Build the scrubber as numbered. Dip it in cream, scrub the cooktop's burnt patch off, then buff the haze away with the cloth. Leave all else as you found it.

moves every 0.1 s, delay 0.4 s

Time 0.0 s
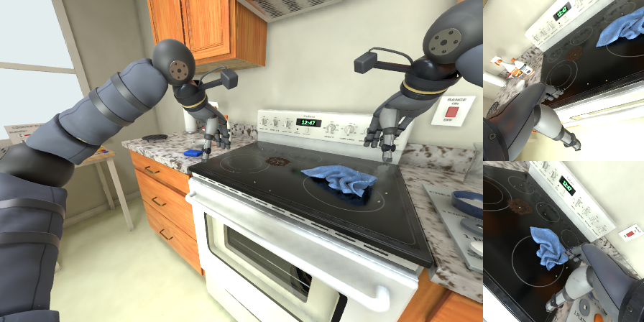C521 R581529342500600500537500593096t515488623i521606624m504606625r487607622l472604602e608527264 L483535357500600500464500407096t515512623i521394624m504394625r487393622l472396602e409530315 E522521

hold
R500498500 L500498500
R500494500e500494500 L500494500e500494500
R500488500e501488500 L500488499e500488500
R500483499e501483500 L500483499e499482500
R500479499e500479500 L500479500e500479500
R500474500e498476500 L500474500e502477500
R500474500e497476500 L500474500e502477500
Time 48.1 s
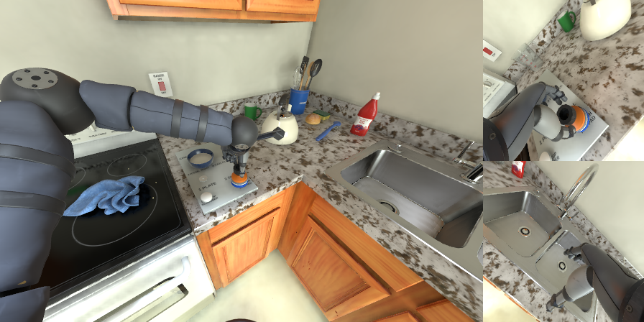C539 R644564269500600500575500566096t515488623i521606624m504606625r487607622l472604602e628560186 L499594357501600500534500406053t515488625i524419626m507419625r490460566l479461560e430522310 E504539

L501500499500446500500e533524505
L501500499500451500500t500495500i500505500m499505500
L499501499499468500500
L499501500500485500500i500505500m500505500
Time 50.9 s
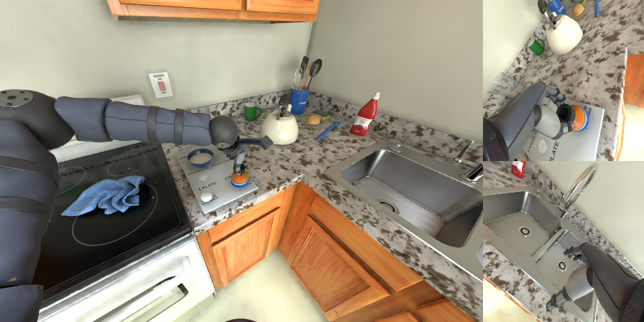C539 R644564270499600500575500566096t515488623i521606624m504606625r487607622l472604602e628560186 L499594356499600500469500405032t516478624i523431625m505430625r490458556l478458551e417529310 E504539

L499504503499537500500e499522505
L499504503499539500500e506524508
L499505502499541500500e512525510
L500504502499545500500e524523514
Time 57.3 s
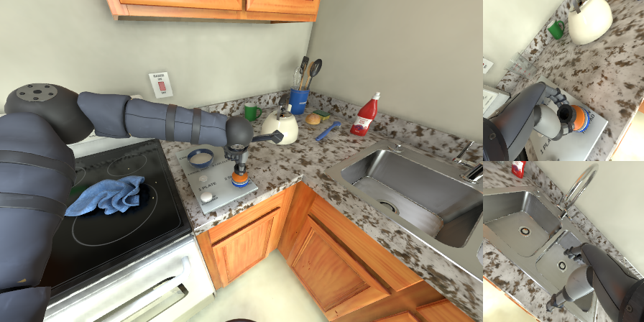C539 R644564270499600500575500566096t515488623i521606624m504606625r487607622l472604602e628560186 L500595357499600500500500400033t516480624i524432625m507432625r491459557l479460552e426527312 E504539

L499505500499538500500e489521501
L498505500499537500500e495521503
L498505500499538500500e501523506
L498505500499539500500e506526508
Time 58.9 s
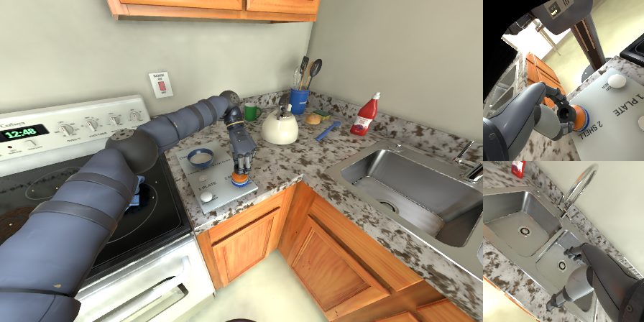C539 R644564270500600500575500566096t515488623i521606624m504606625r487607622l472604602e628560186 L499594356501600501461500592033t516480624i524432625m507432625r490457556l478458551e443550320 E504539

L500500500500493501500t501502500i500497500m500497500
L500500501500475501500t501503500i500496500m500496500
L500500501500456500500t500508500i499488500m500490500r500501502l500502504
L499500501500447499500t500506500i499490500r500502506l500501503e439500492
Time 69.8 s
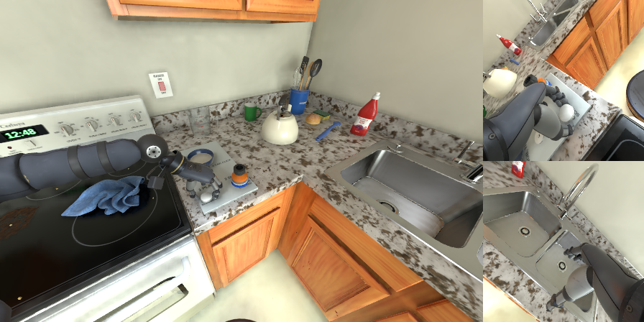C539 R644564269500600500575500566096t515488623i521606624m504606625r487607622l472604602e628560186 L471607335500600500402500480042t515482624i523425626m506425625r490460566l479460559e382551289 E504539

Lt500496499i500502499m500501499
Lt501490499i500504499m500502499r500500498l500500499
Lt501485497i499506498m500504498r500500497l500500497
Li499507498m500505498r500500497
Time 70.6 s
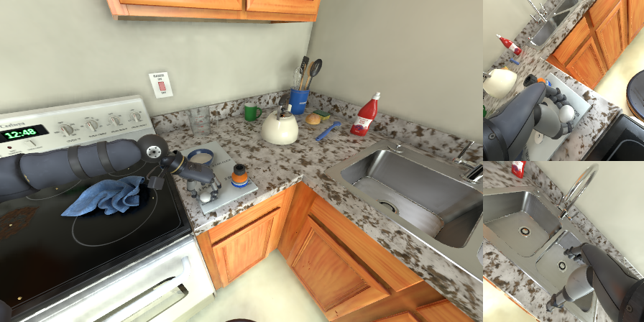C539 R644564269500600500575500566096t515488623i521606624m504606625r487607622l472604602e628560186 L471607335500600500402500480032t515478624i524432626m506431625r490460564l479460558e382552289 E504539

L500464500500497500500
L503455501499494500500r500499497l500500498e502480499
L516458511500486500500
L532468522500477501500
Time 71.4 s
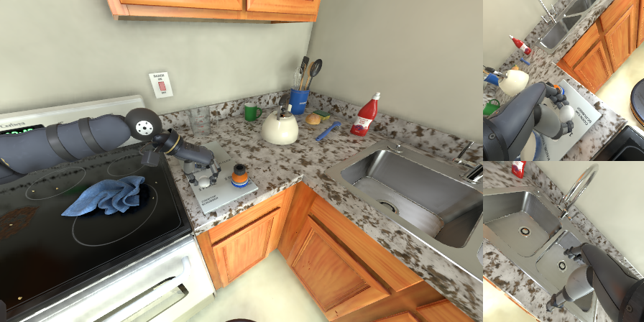C539 R645564270500600500575500566096t515488623i521606624m504606625r487607622l472604602e628560186 L474588338500600500405500469031t515478624i524432625m506431625r490459557l479460553e384543290 E504539

L523506516501485499500
L510511507501493500500
L502509503500497500500
L500505501
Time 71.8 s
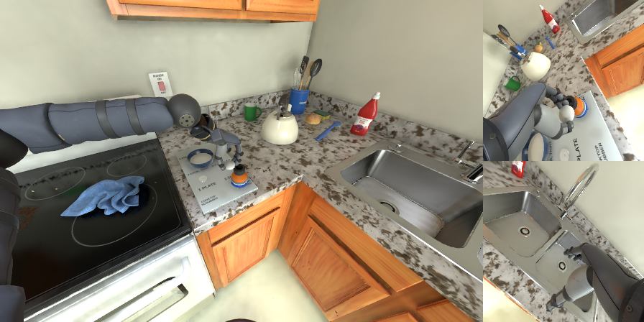C539 R644564269500600500575500566096t515488623i521606624m504606625r487607622l472604602e628560185 L493584351499600499427499431031t515478624i524432625m506431625r490458557l478459552e402533303 E504539

hold
hold
hold
hold
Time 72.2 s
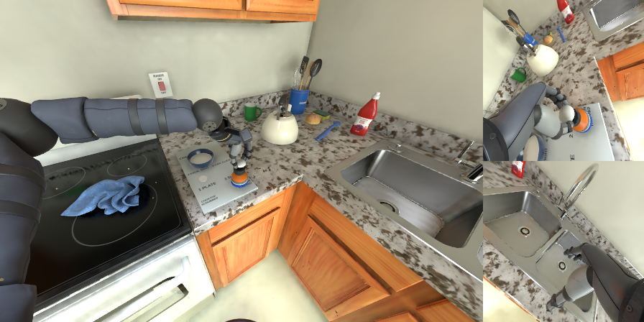C539 R644564269500600500575500566096t515488623i521606624m504606625r487607622l472604602e628560186 L500587356500600500438500422031t515478624i524432625m506431625r490457556l478458551e410531307 E504539

hold
L498502501
L498504501
L498505500
L499505499
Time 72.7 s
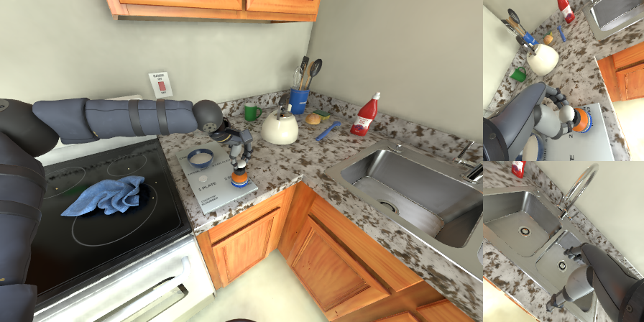C539 R644564269500600500575500566096t515488623i521606624m504606625r487607622l472604602e628560186 L500588356500600500438500422031t515478624i524432625m506431625r490457556l478458551e410532307 E504539

L500504500
L500503500
L500502500
L500501500
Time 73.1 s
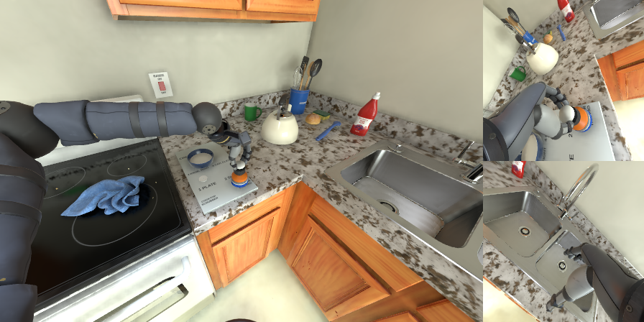C539 R644564269500600500575500566096t515488623i521606624m504606625r487607622l472604602e628560186 L499590356500600500438500422031t515478624i524432625m506431625r490457556l478458551e410532307 E504539

hold
hold
L500502500t503478494i498512497m500510496r500500501l501501501
L500505500t504467489i498517495m499516494
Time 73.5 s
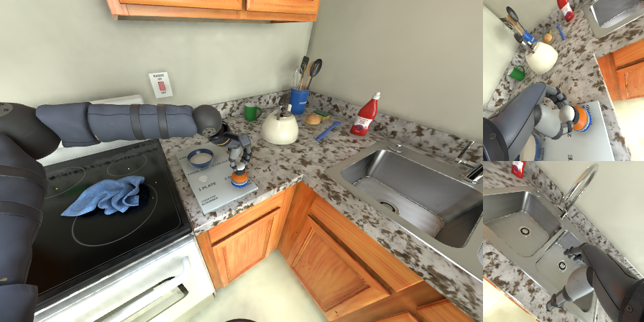C539 R644564269500600500575500566096t515488623i521606624m504606625r487607622l472604602e628560186 L499591356500600500438500422031t515478624i524432625m506431625r490457556l478458551e410533308 E504539

L500507500t504466488i498518495
L499509500t504465488r500500499l500499499
L499512500m500515494
L499514500
hold
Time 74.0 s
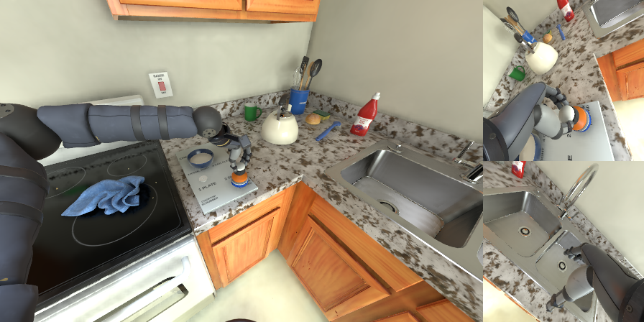C539 R644564270500600500575500566096t515488623i521606624m504606625r487607622l472604602e628560186 L500591357500600500438500422030t515478624i524433625m506432625r490457557l478459552e410533308 E504539

hold
L500507501
L500501500
L500500500
Lt503473492i498513496m500512496
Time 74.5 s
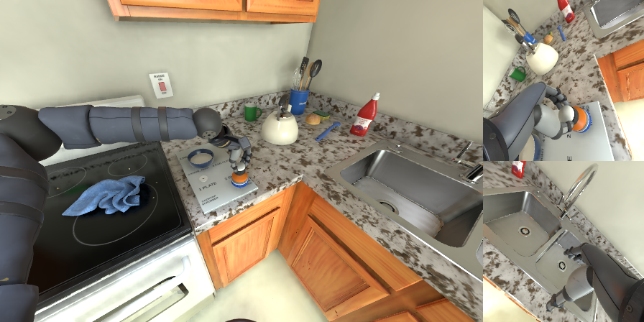C538 R645564270500600500575500566096t515488623i521606624m504606625r487607622l472604602e628560186 L500592357501600501438502422029t515478624i524434625m505432624r490457556l478458551e410534309 E504539

L500500500t501491498i499505499m500504499
Lt500501500i500499500m500499500
L500500500t500502500i500498500m500498500
Lt500503500i500497500m500496500
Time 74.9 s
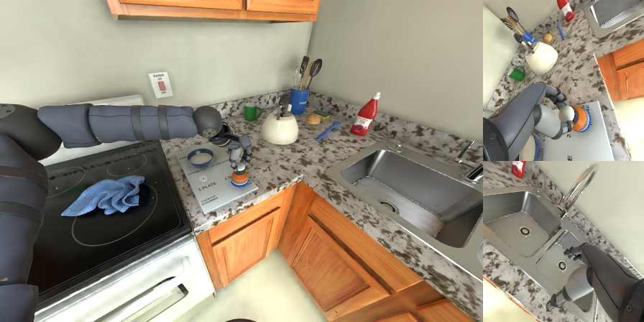C539 R644564269500600500575500566096t515488623i521606624m504606625r487607622l472604602e628560186 L500591356500600500438500422030t515477624i524433626m505432625r490457556l478458551e410534308 E504539

Lt500503500i500496500m500496500
Lt500510499i500488499m500489500r500502504l500502503
Lt500507500i499489500r500501504l500501503
L500499500m501494500r500502507l501502505
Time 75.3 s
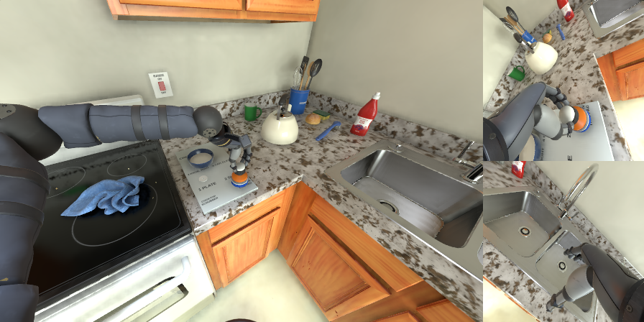C539 R644564269500600500575500566096t515488623i521606624m504606625r487607622l472604602e628560186 L500591356500600500438500422035t515481624i525431626m505430625r490457556l478458551e410534308 E504539

L499495500t501500500l501501503
L499490500r500500503e500491497
L498488500r500500502l500500502e500491497
L499489499r500500502
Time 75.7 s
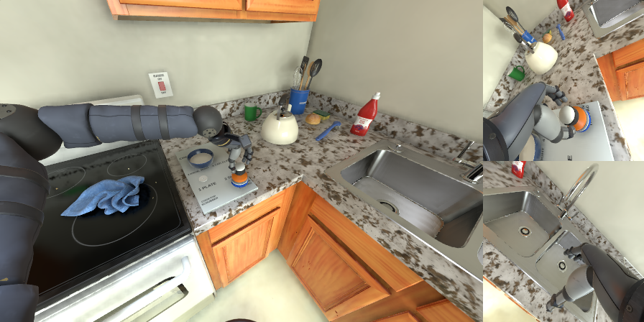C539 R644564269500600500575500566096t515488623i521606624m504606625r487607622l472604602e628560186 L500591356500600500438500422054t514489624i524420626m506420625r490458559l478459553e410534308 E504539

L499493500r500500502l500500502
Ll500500502
Lr500500501
Lt500495500i500504499m500504500l501501501
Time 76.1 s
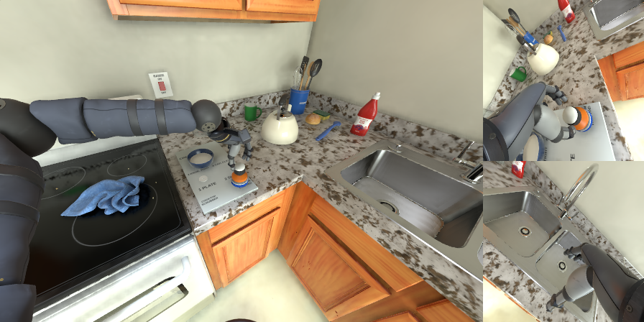C539 R644564269500600500575500566096t515488623i521606624m504606625r487607622l472604602e628560186 L499587356500600500438500422054t515488624i524419626m506419625r490459564l478460557e410531307 E504539

Lt500488500i500512499m500511500
Lt500488500i500512500m500511500
Lt500490500i500511500m500511500
Lt500491500i500511500m500511500
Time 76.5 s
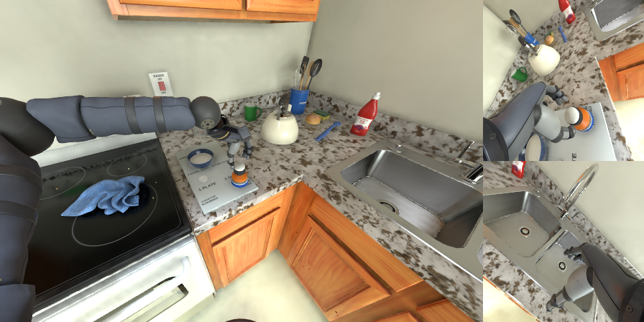C539 R644564269500600500575500566096t515488623i521606624m504606625r487607622l472604602e628560186 L499586356500600500438500422054t515488624i524419626m506419625r490459566l478460559e409531307 E504539

Lt500491500i500510500m500510500
Lt500491500i500505500m500505500
Lt500497500i500503500m500503500
Lt500499500i500501500m500500501
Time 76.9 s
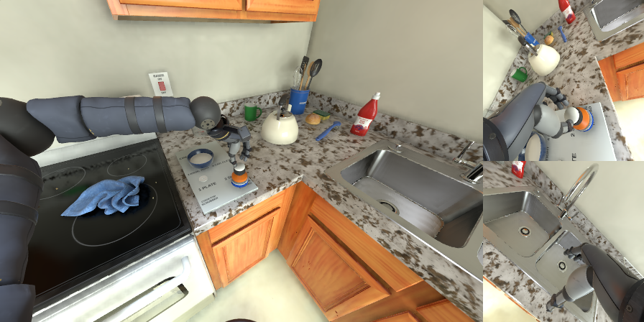C539 R644564269500600500575500566096t515488623i521606624m504606625r487607622l472604602e628560186 L499586356500600500438500422027t515475624i524433625m506433625r490460566l479461560e409531307 E504539

Lt500496498i499504499m500503499r500500499
Lt500498500i500501500m500501500r500501500
Lt500496499i500502499m500503499r500500499
Lt500491498i499504499m500505498r500500497l500500498
Lt499501501i500499501m500499501r500500501l500499500
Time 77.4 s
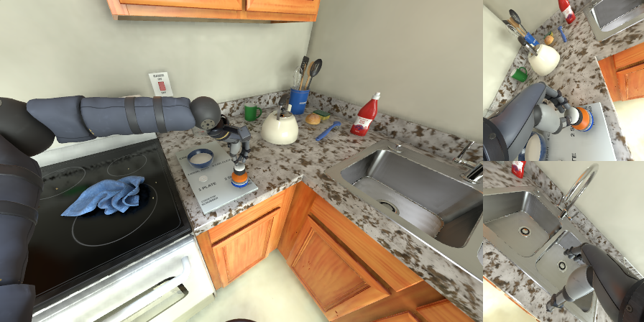C539 R644564269500600500575500566096t515488623i521606624m504606625r487607622l472604602e628560186 L499586356500600500438500422011t515467624i524441625m506441625r490460566l479461560e409531307 E504539

Lm500497501r500500501l500500501
L500501500i501497501
L500503500m500499500
L500505500
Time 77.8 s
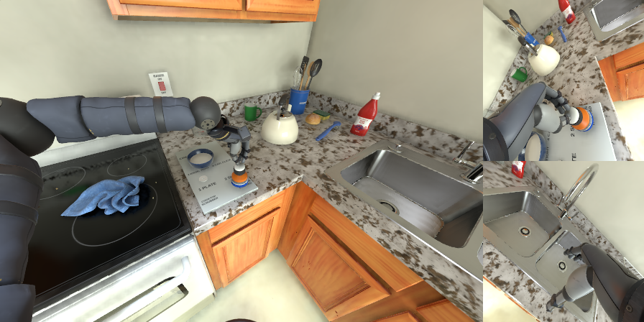C539 R644564269500600500575500566096t515488623i521606624m504606625r487607622l472604602e628560186 L499586356500600500438500422001t516461623i523444624m506444624r490460565l479461559e409531307 E504539

L499506500
L499507500
L499508500
L499510500
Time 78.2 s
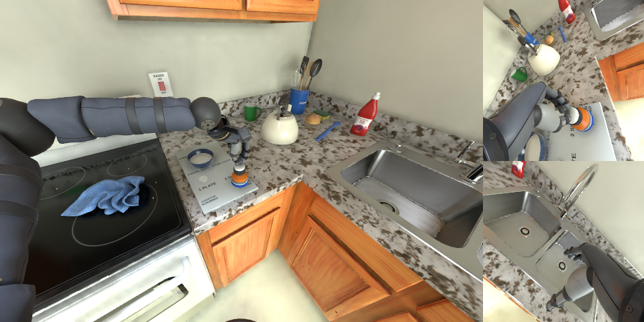C539 R644564269500600500575500566096t515488623i521606624m504606625r487607622l472604602e628560186 L499587356500600500438500422007t515464625i524442626m506442625r490460566l479461560e409531307 E504539

L499513500t501499499
L499516500i500500499
L499518500
L499520500
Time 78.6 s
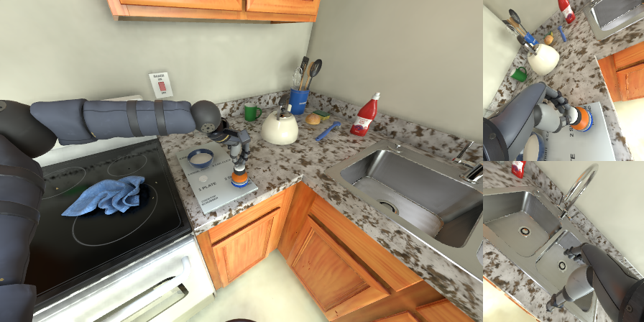C539 R644564270500600500575500566096t515488623i521606624m504606625r487607622l472604602e628560186 L499588357500600500438500422009t514465625i524442626m506442625r490460566l479461560e409532307 E504539

L499520500t501496499i499502499
Lt502492498i499504499m500502499r500500498l500499498
Lm500502500r500500497
Ll500500498
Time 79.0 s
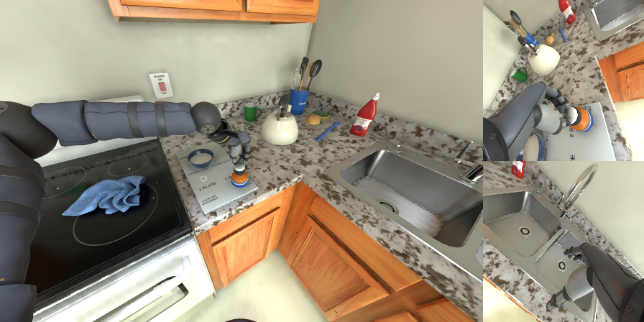C538 R644564270500600500575500566096t515488623i521606624m504606625r487607622l472604602e628560186 L499588357501600501438501422010t514466624i524441625m506442624r490460566l479461560e409532308 E504539

L498520501t502493499r500499498l500500498
L498522501
L498524501
L499525501
L499527501
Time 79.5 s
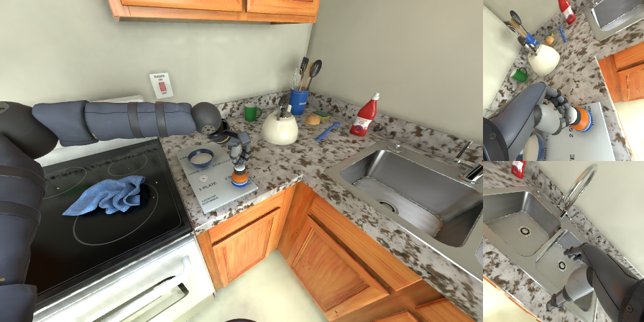C538 R645564270500600500575500566096t515488623i521606624m504606625r487607622l472604602e628560187 L499588357501600501438502422009t513466624i524441625m506443624r490460563l479461557e409533308 E504539

Lr500500499
hold
L498527502l501500499
hold
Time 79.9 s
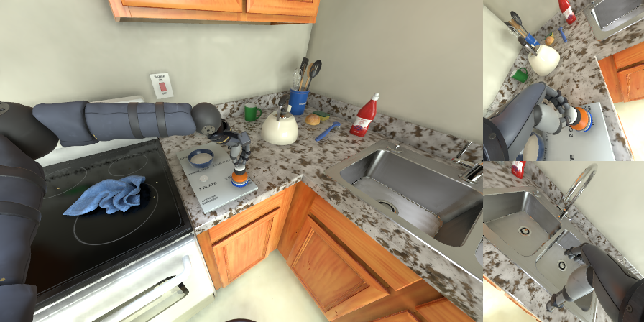C538 R645564270500600500575500566096t515488623i521606624m504606625r487607622l472604602e628560187 L500588358501600502438502421009t513466624i524441625m506444624r490459562l478461556e409533309 E504539

L498528502
L498530502
L498533502
Ll500499500
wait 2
L498527502
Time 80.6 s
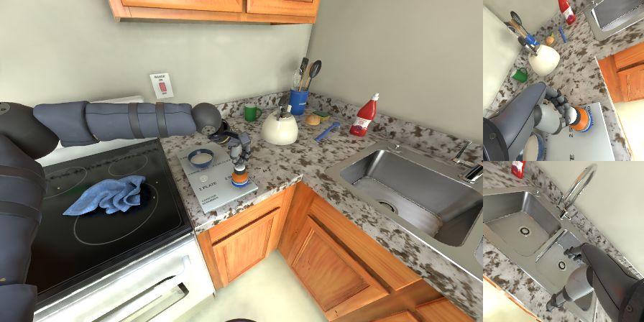C538 R645564270500600500575500566096t515488623i521606624m504606625r487607622l472604602e628560187 L500589358501600502438502422009t513466624i524440625m506444624r490459561l479461555e410533309 E504539

L498521502
L498513502
L498506502e500497499
L498500501
L498496501i499504499
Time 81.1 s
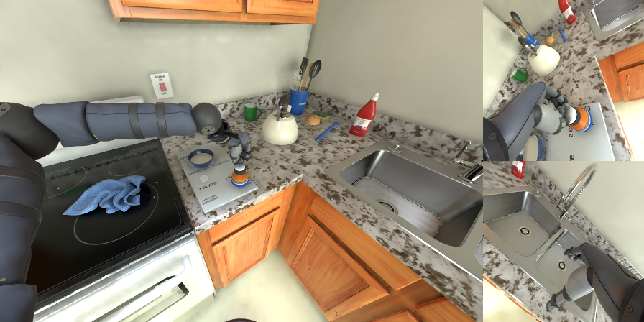C538 R645564270500600500575500566096t515488623i521606624m504606625r487607622l472604602e628560187 L500588357501600502438502422008t512465624i524440625m506444624r490459561l479460555e409533309 E504539

L499495501t502501500i500498500m500494501r500500501
Lt500517501i501484501m500483501r500500502l500500502
Lt500526501i500480501m500479501
Lt500521500i500482500m500482500r499500502
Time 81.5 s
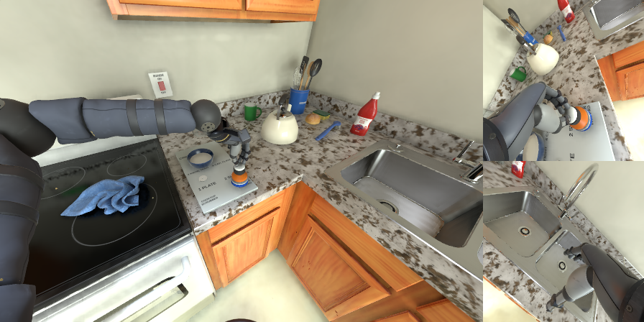C539 R644564269500600500575500566096t515488623i521606624m504606625r487607622l472604602e628560186 L499587356500600499438499422005t514463624i524442625m506444624r490459561l479460555e409531307 E504539

Lr499500502l500500502
Lt500504500r500500502
Ll500501501
Lr500501501
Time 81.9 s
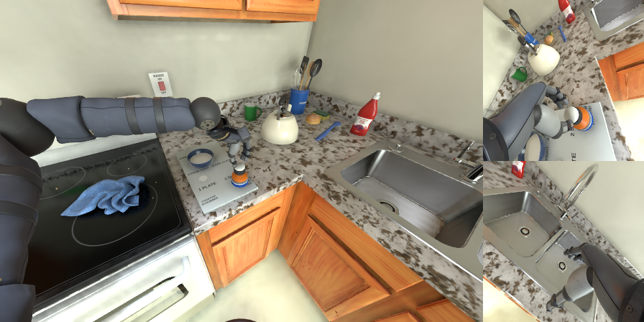C539 R644564269500600500575500566096t515488623i521606624m504606625r487607622l472604602e628560186 L499586356500600500438500422040t515480624i524426626m506425625r490459563l479460557e409531307 E504539

hold
L500501500l501500501
L500505500
L500510500
L500512500
L500512500
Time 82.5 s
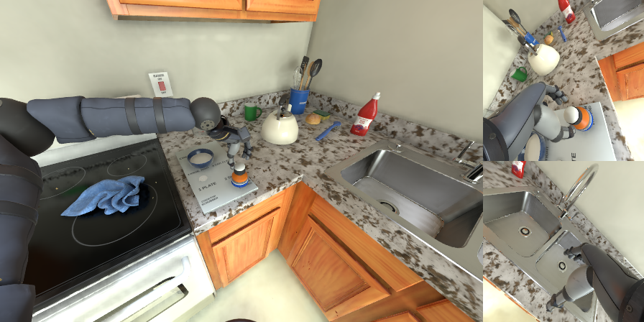C539 R644564269500600500575500566096t515488623i521606624m504606625r487607622l472604602e628560186 L499587356500600500438500422054t515488624i524419625m506419625r490460566l478461559e409531307 E504539

L500511500
L500509500t500496500i500504500m500504500
L500506500t500495500i500505500m500505500
Lt500495500i500505500m500505500
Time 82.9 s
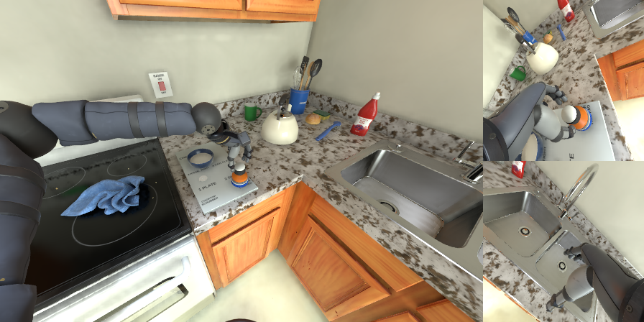C539 R644564269500600500575500566096t515488623i521606624m504606625r487607622l472604602e628560186 L499590356500600500438500422054t515487624i524419625m506419625r490460566l479461560e409532307 E504539

L500501500t500496500i500505500m500505500
Lt500496500i500505500m500505500
Lt500496500i500505500m500505500
Lt500496500i500505500m500505500
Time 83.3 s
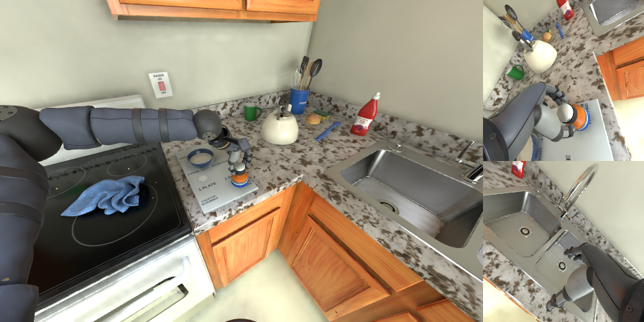C539 R644564269500600500575500566096t515488623i521606624m504606625r487607622l472604602e628560186 L499594356500600500438500422048t515485624i524422625m506422625r490460566l479461560e409534308 E504539

Lt500499500i500501500m500501500
Lt501486497i499506498m500506498r500500499l500500499
Lt502471492i498513497m499512496r500500497l500500497
Lt503462486i498518494m499517493
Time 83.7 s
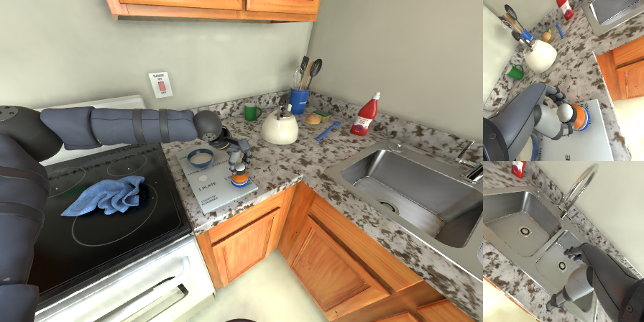C539 R644564269500600500575500566096t515488623i521606624m504606625r487607622l472604602e628560186 L499594356500600500438500422038t515481624i524428625m506428625r490460566l479461560e409534308 E504539

Lt503464487i498518495r500500497l501500497
Lt504464487i497520494m500519493r500500497
Ll501499498
L500499500t504464486r500500497l500500498
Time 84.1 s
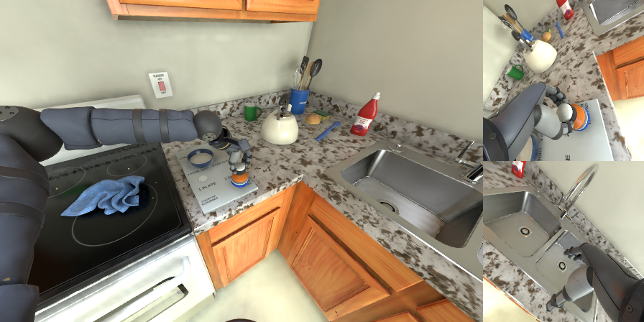C539 R644564269500600500575500566096t515488623i521606624m504606625r487607622l472604602e628560186 L499594356500600500438500422034t515478624i524429625m506429625r490460564l479460558e410534308 E504539

L500491500
L499481501m500518493r500499497l500500498
L496469502e498486494
L491463506e496484492
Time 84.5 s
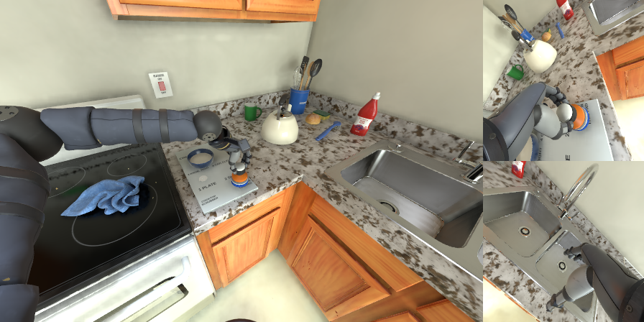C539 R644564269500600500575500566096t515488623i521606624m504606625r487607622l472604602e628560186 L499594356500600500438500422033t515478624i524430625m506430625r490460561l479460555e409534308 E504539

L477473516500497500500r500499499l500499498
L462488527500495500500
L454498532500494500500
L452501534500494500500r499499499l500499500
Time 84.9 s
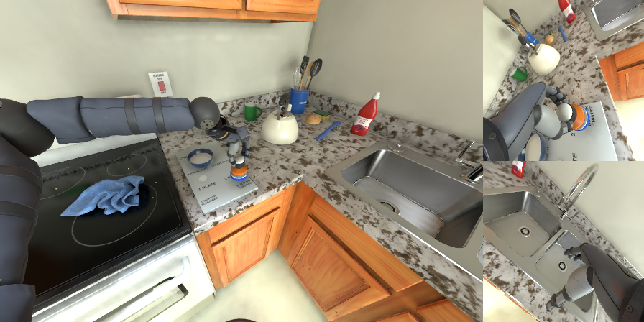C539 R644564269500600500575500566096t515488623i521606624m504606625r487607622l472604602e628560186 L498584357500600500438500422033t515477624i524430625m506430625r490459558l479460553e409531306 E504539

L453501533500494500500e487507494
L455501532500494500500e490506495
L459500529501495500500e493505497
L465501525501496500500
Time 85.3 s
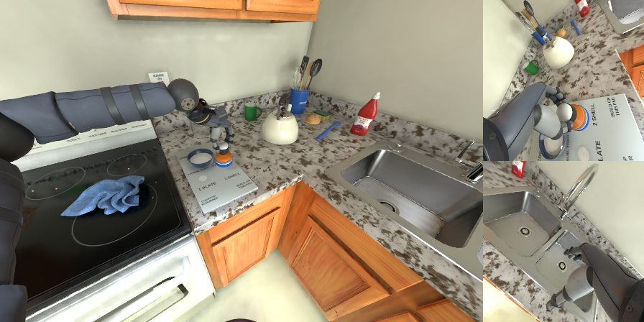C539 R645564269500600500575500566096t515488623i521606624m504606625r487607622l472604602e628560186 L482579369500600500444500417033t515477624i524430625m506430625r490459557l478459551e403531303 E504539

L476504517
L487506508500498501500
L495504503
L499502501
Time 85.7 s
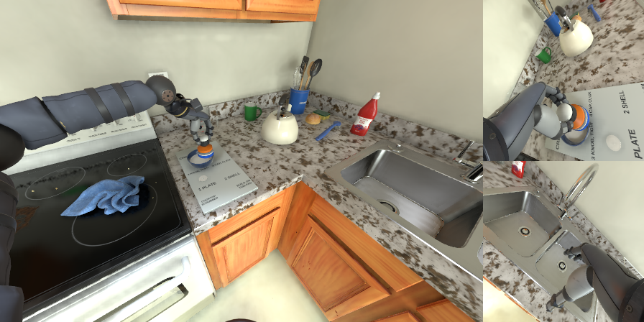C539 R644564269500600500575500566096t515488623i521606624m504606625r487607622l472604602e628560186 L463580382500600500451500413033t515477624i524430625m506430625r489458556l478458551e398535301 E504539

hold
hold
L498508502
L498516503
